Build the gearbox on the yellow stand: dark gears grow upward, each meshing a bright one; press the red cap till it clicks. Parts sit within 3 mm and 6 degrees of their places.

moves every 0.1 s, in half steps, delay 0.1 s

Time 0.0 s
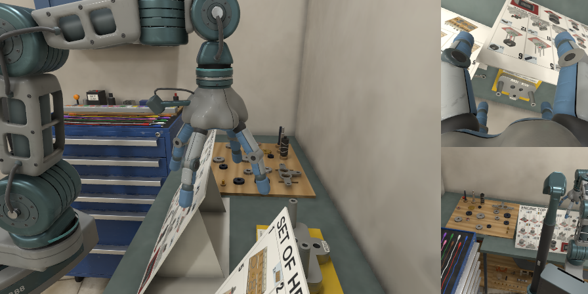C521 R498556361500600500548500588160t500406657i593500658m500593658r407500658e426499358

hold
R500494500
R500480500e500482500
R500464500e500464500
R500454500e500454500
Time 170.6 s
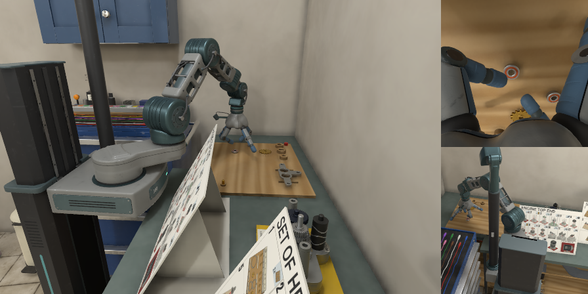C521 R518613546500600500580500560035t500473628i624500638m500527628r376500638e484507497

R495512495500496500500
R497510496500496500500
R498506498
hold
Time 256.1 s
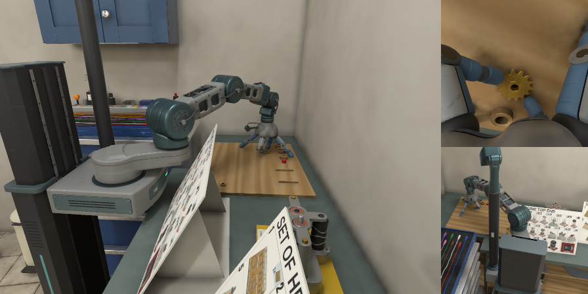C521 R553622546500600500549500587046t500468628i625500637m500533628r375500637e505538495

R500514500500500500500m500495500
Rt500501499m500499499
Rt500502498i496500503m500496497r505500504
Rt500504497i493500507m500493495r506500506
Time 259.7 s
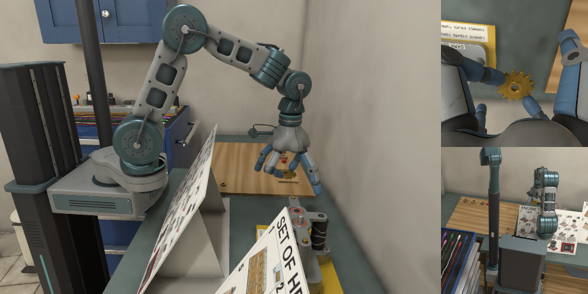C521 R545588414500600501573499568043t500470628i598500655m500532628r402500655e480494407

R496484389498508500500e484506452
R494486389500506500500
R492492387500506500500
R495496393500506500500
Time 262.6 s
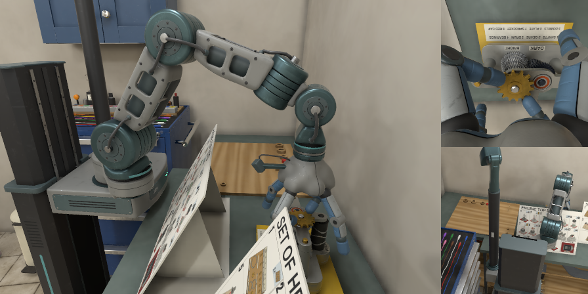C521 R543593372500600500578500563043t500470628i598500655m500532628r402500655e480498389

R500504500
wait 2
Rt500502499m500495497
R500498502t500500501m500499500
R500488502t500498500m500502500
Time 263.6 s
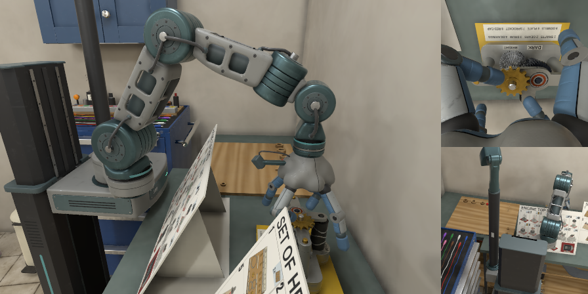C521 R544589375501600500578500563047t500467628i600500655m500533628r400500654e478497392

R516508591500504502500i515500491r483500489
R517516605500504502500i512500491r485500489
R517518609500504500500i510500492
R518520611500504500500i508500493r494500495
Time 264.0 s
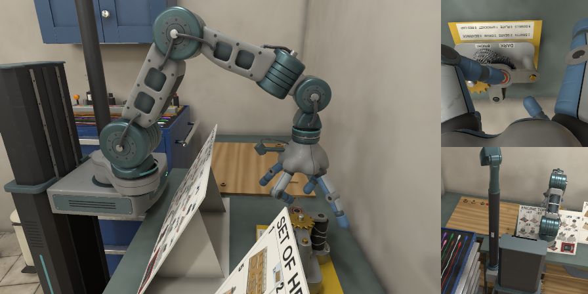C521 R547591395500600500580500560048t500467628i617500644m500533628r381500642e482496401

R520520610502504500500r497500497e525508542
R518520611502504500500r498500498e527512544
R517520609502506500500
R520520610500506500500i501500499
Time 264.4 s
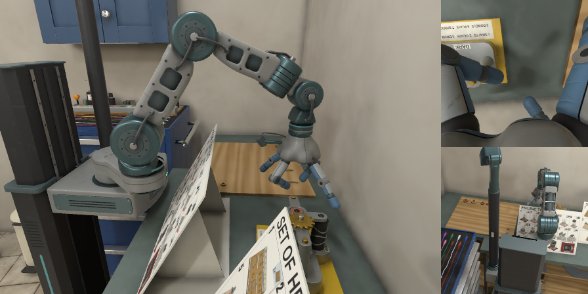C521 R551595418500600500582500557048t500467628i623500639m500533628r377500638e488498412

R520522610500506500500
R517520609
R517520609502504500500
R517520609500506500500
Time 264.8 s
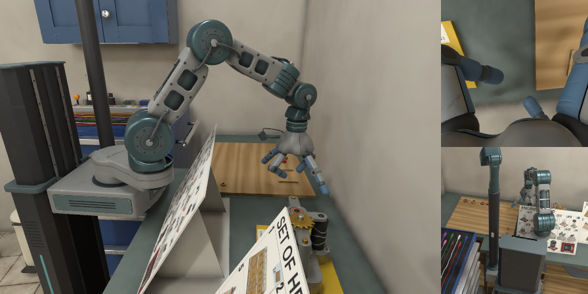C521 R556599442500600500584500554048t500467628i624500638m500533628r376500638e496501425

R518520611500506498500
R518520611502506498500
R517520609502506500500
R519520608500506500500
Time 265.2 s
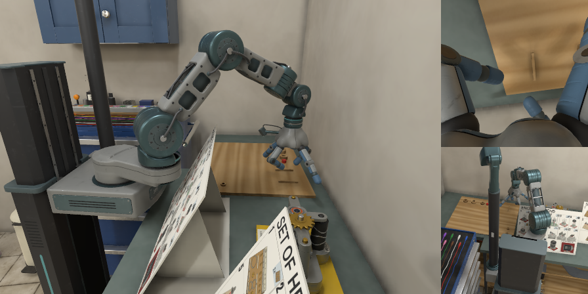C521 R560604466500600500587500550048t500467628i624500638m500533628r376500638e503507440

R520520610500504498500e526540572
R518520611502504498500e524542571
R517520609502504500500e523544573
R517520609500504500500e522548579
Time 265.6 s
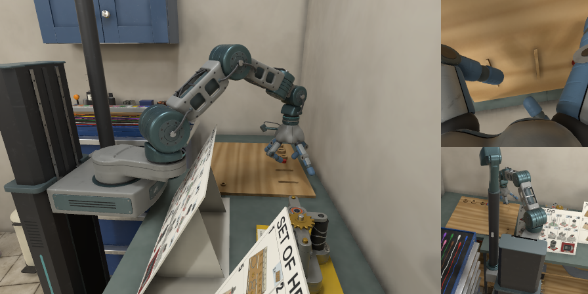C521 R564608489500600500589500546048t500467628i624500638m500533628r376500638e509516456

R517520607e517552578
R516520593502502498500
R513520577502502498500
R510518551
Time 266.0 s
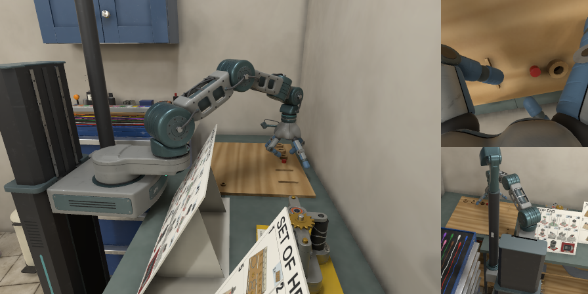C521 R567612510500600500590501545048t500467628i624500638m500533628r376500638e512527471

R503516528
R502508510
R501502504
hold
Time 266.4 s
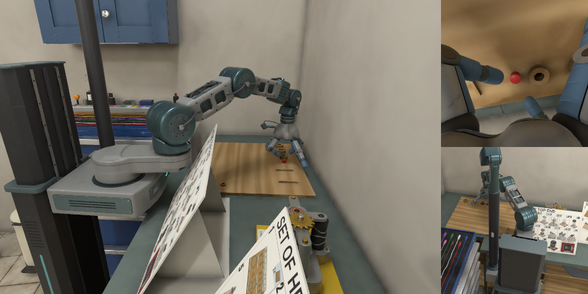C521 R568615516500600500590500544048t500467628i624500638m500533628r376500638e513530475

hold
hold
hold
hold
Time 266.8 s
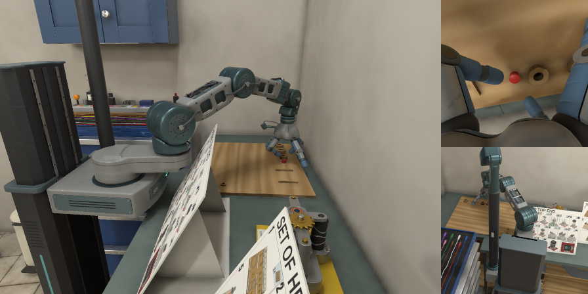C521 R569615516500600500590500544048t500467628i624500638m500533628r376500638e513530475

R500498498
hold
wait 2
R500508500t500506499m500494500
R500514500t500502500m500499500
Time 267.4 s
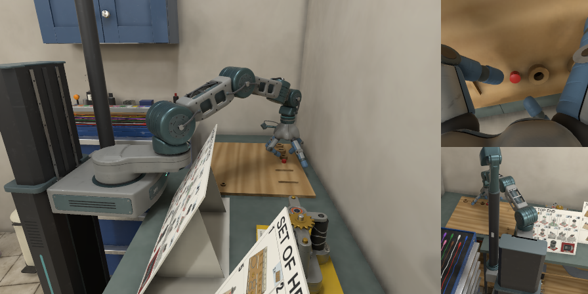C521 R568615516500600500590500544046t500468628i624500638m500532628r376500638e513530474

R500518500t500502499i499500502m500497498r502500502
R500518500t500505500i501500500m500495500r499500500
R500516500m500495500
R500516500t500505500m500495501
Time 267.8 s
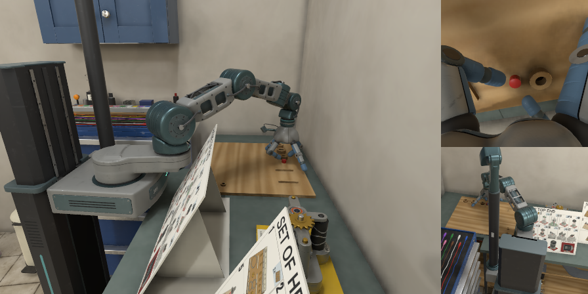C521 R569619516500600500590500545035t500473628i624500638m500527627r376500638e513531475

R498514500t500504500m500495500
R500510500t500502498i499500501m500497498r501500501
R500504500t500502500i499500500m500498500r501500500
Rt500502499i499500501m500498499r501500501
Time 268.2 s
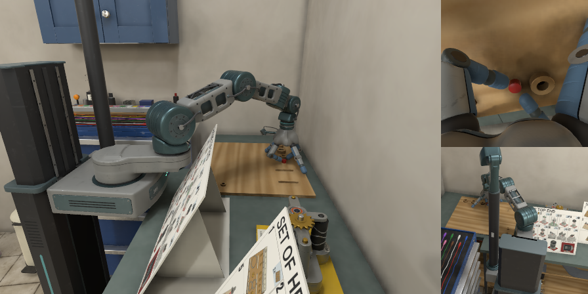C521 R568621516500600500590500545027t500477627i624500638m500523627r376500638e514532475

Rt500499501m500500501r500500499
Rt500500501m500500501
Rt500505501m500496501
R500502500t500505500m500495500
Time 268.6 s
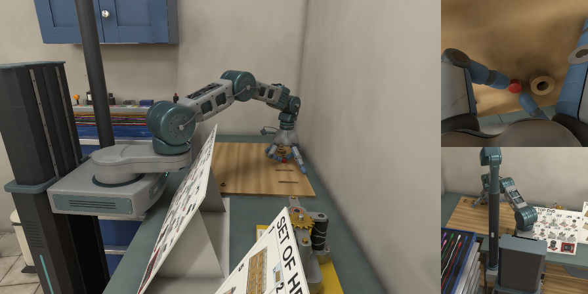C521 R568621516500600500590500544025t500478628i624500638m500522628r376500638e514532475

Rt500505500m500495500
R500502500t500505500m500495500
Rt500505500m500495500
Rt500505500m500495500
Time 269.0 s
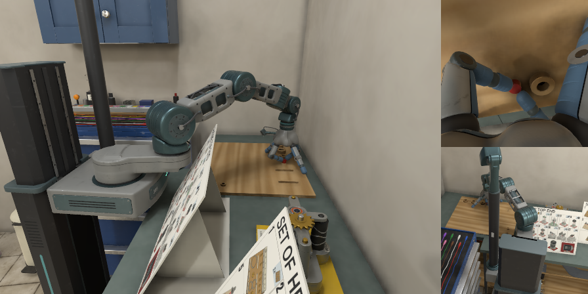C521 R568622516500600500590500545013t500485628i624500638m500516628r376500638e514533475

Rt500501499m500499499
Rt500501498i498500502m500497497r502500502
Ri496500503r504500504
Rt500502498i495500504m500496497r505500505
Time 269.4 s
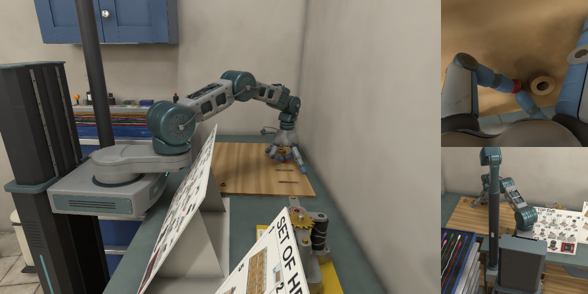C521 R568622516500600500590500545011t500486627i623500639m500515627r377500639e514533475

R500500498i495500505r505500505
R500490498i493500506
R499478496
R497466486
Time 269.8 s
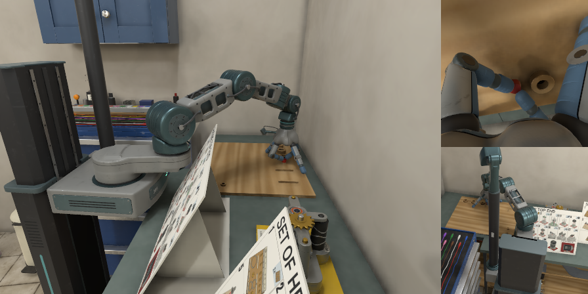C521 R568619516500600500590500544011t500486627i618500644m500515627r381500643e513531475

R494458469i497500503r502500501
R491462443
R488470419500498500500
R485474403i501500499r505500504
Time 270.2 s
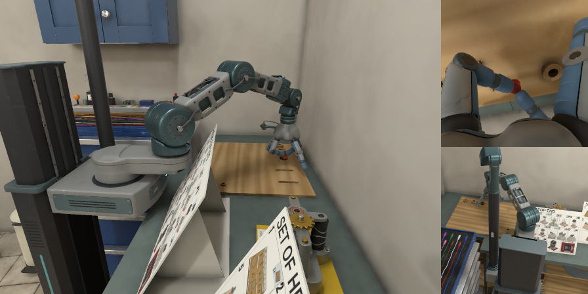C521 R566612505501600500589499545011t500486627i615500646m500515627r383500644e511521465

R482474398500496502500
R482474398500496502500
R484476397498496502500e477464423
R483476395498494500500i501500499r500500499
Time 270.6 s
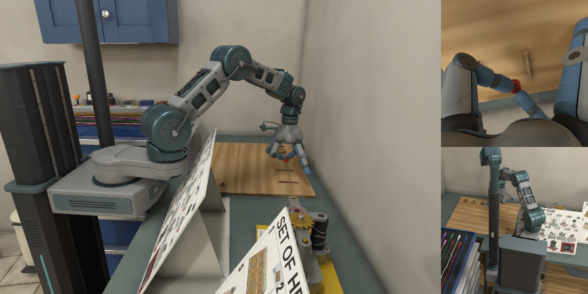C521 R563606483501600500588499548011t500486627i616500645m500515627r388500648e506511449

R483476393
R482474398500496502500
R482474398500494502500r501500501
R484476397500494502500
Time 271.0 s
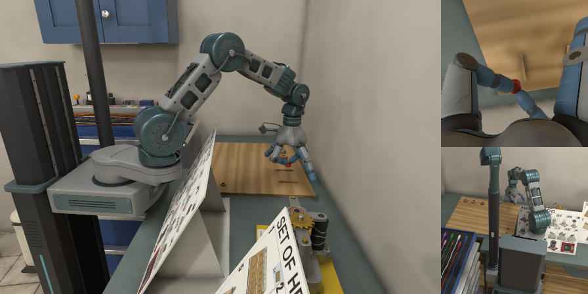C521 R559601460501600500586499551011t500486627i617500645m500515627r387500647e499504433

R483476395498494502500
R483476395498494500500
R483474395498496500500
R481474396500496500500
